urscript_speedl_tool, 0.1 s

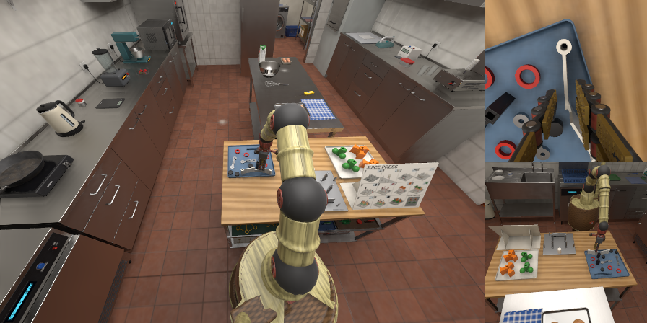R 135 894 676, 0 100 1, -24 1 -97, 27. Base. Camera 1792, 0 78 62, 100 0 0

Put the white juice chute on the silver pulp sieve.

speedl(in_tool([0.002, -0.002, 0.076, 0.00, 0.00, 0.00]), a=5)
rq_move(203)
set_base([0.000, 0.000, 0.00])
